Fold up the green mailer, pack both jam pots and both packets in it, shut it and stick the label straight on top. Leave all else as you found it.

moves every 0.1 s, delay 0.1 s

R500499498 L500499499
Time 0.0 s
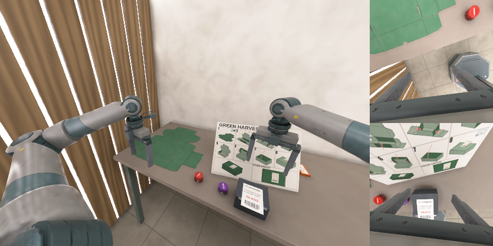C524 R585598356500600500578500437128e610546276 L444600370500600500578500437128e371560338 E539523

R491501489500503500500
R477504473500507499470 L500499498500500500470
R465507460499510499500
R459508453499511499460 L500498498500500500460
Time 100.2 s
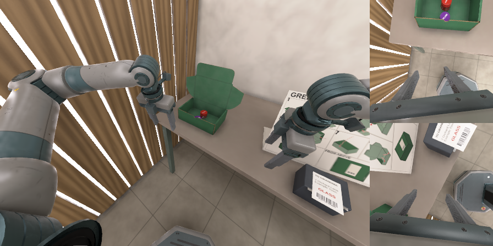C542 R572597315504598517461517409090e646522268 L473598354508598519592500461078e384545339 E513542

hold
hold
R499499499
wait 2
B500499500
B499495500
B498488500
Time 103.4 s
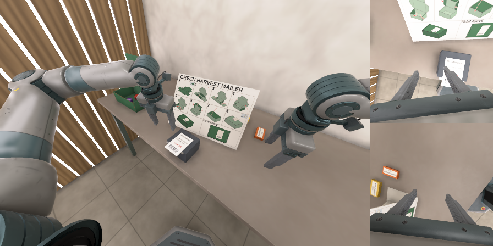C542 R572597316504598517462517409090e648522267 L473598354508598519592500461078e387545338 E513542

B491447501
B492451502
B493455502
B494460501
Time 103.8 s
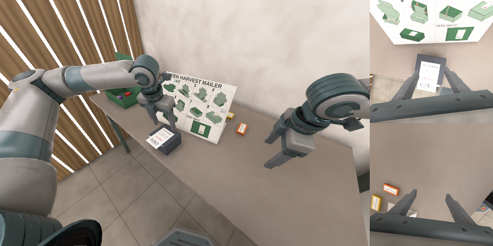C542 R572598316504598517462517409090e647522268 L473598354508598519592500461078e386545338 E513542

B495466500
B496472501
B496477501
B497483501
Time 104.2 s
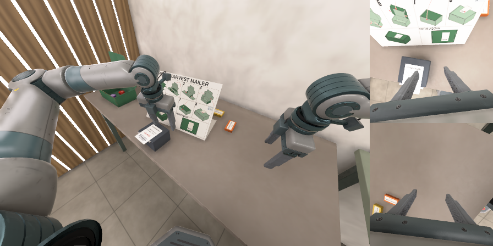C542 R572598316504598517461517409090e646522268 L473598354508598519592500461078e384545339 E513542

B498490500
hold
hold
hold
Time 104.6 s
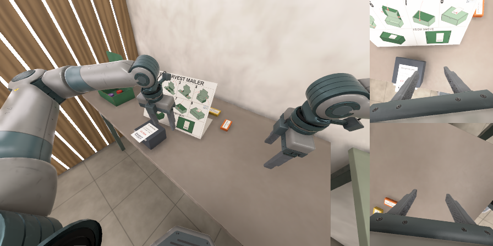C542 R572598316504598517462517409090e645522268 L473598354508598519592500461078e383545339 E513542

hold
hold
L513499493
L526499487500501500500
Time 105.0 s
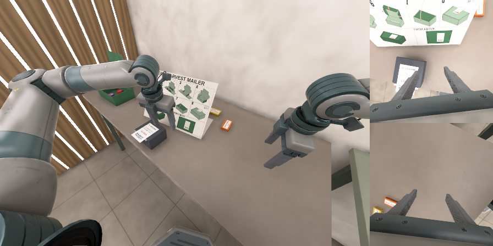C542 R572598316504598517462517409090e645522268 L473598354508598519592500461078e385545339 E513542

L545499478499502500500
L558499472499503501500
L567498467499503501500
L571499466499503501500
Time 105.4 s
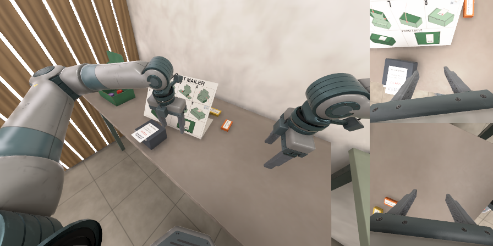C542 R572597316504598517462517409090e645522268 L489598346508598518591500459078e405543348 E513542

L573499468499503500500e582492518
L574501475499504500500e582495512
L574504490499504500500e575499507
L573508506498504500500e570505502
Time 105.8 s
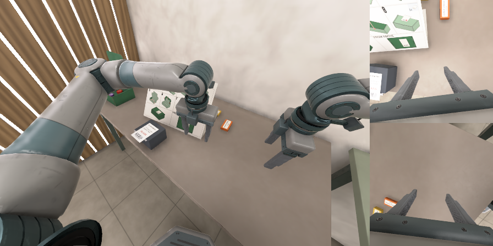C542 R572598316504598517461517409090e645522268 L514598337507598517590501455078e434540353 E513542

L568511525498504500500
L562514540
L555515552500503499500
L550517558500503499500
